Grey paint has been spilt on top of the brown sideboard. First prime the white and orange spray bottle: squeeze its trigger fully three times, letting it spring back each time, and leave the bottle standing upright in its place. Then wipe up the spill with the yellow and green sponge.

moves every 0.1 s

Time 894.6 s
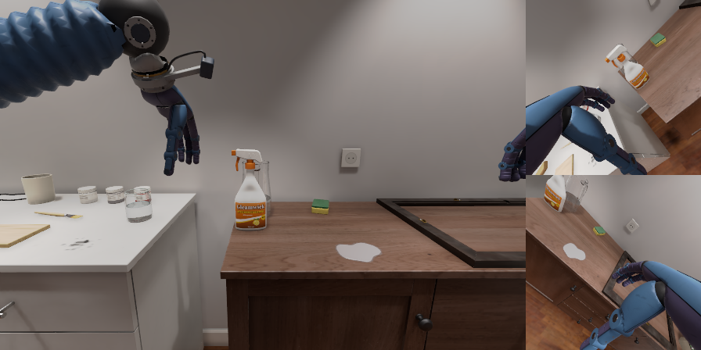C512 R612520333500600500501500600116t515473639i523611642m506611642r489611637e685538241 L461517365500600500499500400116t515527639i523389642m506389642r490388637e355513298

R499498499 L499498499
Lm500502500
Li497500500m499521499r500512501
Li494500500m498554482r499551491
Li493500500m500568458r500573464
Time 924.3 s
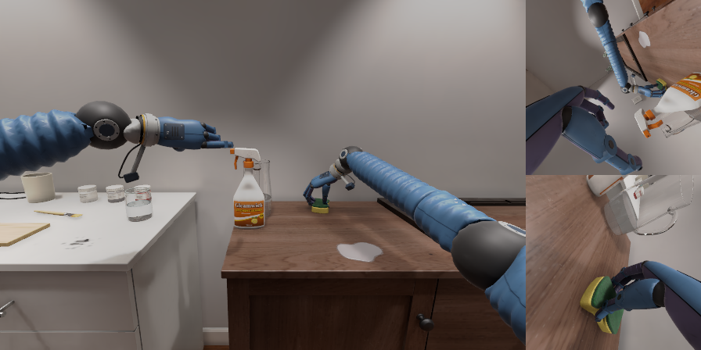C512 R562578473511593534405500531038t514517645i523569641m506571641r490571638e597550333 L467512402526520595403506525067t515516641i515402642m506466581r491468570e338532286

Rt501503500i500496500
Rt501503500r500495500
Rt501502500i500497500
Rt501502500i500498500m500498500
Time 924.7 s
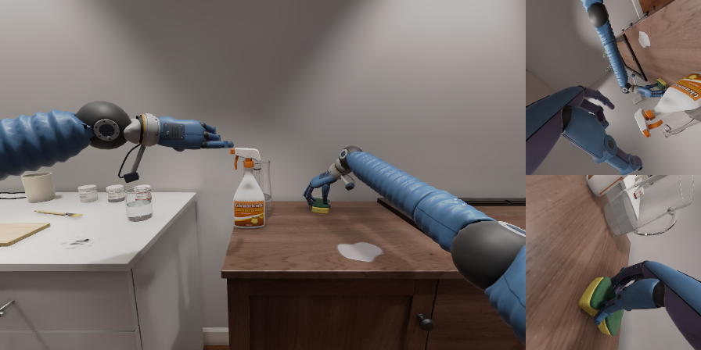C512 R562578473511593534405500531044t514511644i523570642m506570642r490567638e597550333 L467512402526520595403506525067t515516641i515402642m506466581r491468570e338532286

Rt501503500r500497499
Rt501503500
Rt501503501i500498500
hold
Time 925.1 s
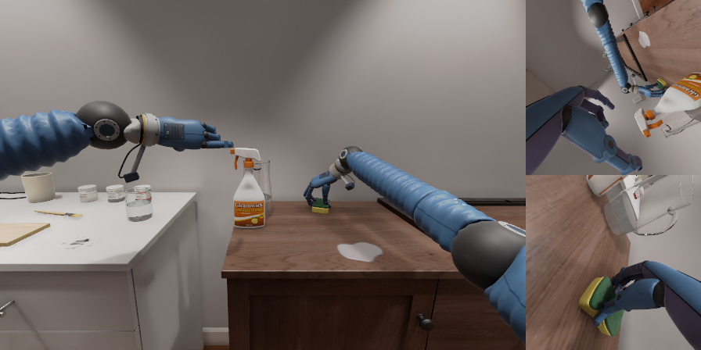C512 R562578473511593534405500531046t515510644i523571643m506570642r489566638e597550332 L467512402526520595403506525067t515516641i515402642m506466581r491468570e338532286

R501499498t500503501
R501495498t500504500m500499500
R501490498
R501481496
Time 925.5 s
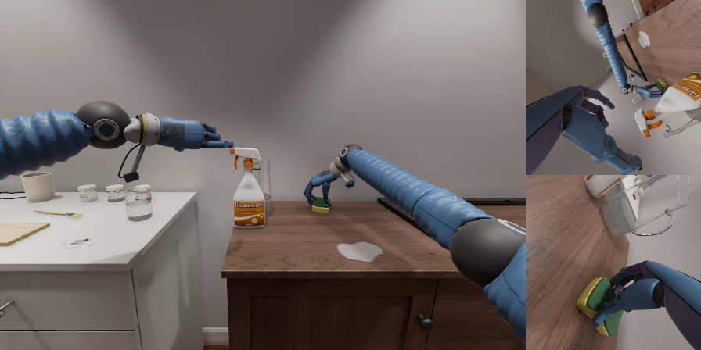C512 R562575473511593534405500531048t515508644i523572643m506571643r489566638e596549332 L467512402526520594403506525067t515516641i515402642m506466581r491468570e338532286

R501472493e491485500 L501498498
R501466489t500503500e497484498
R501463485i500498499e503485497
R501469486
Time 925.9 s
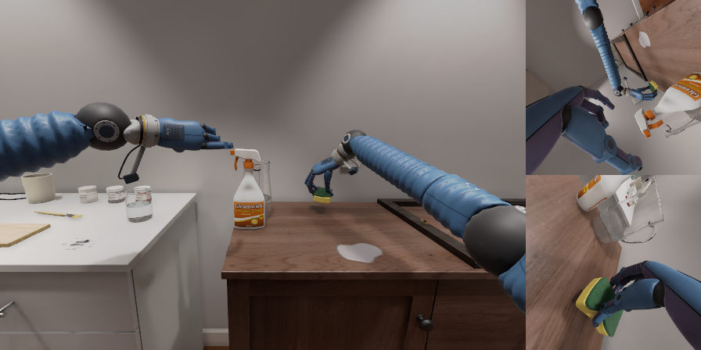C512 R562562469511593534405500531048t515509644i523572643m506571643r489566638e600542331 L467512402526520595403506525067t515516641i515402642m506466581r491468570e338532286

R501477490
R501485493
hold
hold
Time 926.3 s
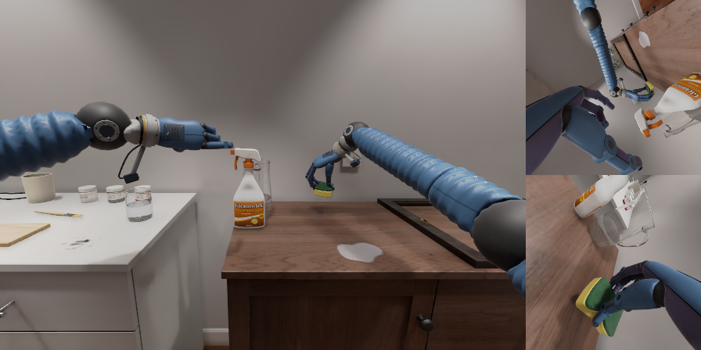C512 R562557467511593534405500531048t515509644i523572643m506571643r489566638e602539330 L467512402526520595403506525067t515516641i515402642m506466581r491468570e338532286

hold
hold
R500498493500503500500
R500499486501506500500
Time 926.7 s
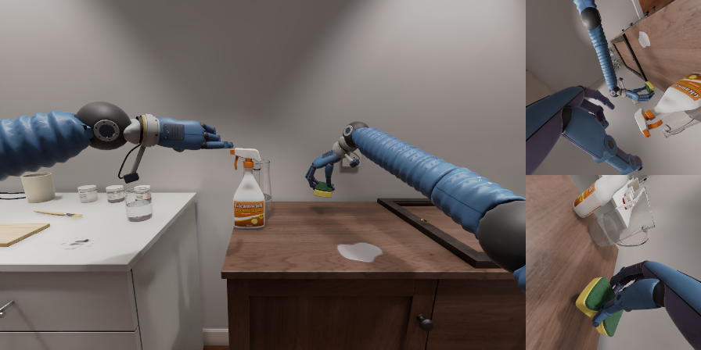C512 R562557466512593534406500534048t515509644i523572643m506571643r489566638e604540329 L467512402526520594403506525067t515516641i515402642m506466581r491468570e338532286

R501501478502510501500
R501502471502514502500e543506484
R499503466502517502500e543501480
R498502463502518502500
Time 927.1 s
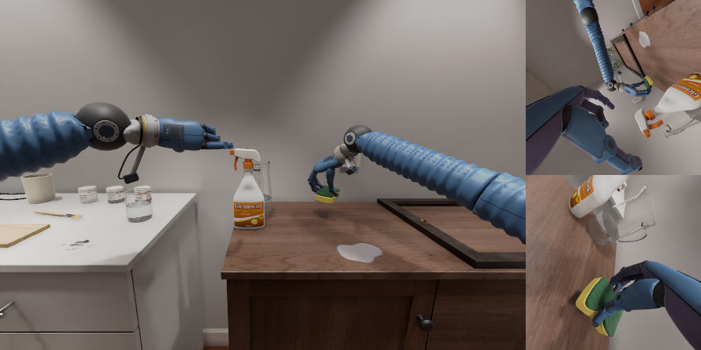C512 R561559455518592534414498551048t515509644i523572643m506571643r489566638e623541321 L467512402526520595403506525067t515516641i515402642m506466581r491468570e338532286

R498503463501518502500
R499503464501518502500
R499503465502518502500
R499503465502518502500e519493485
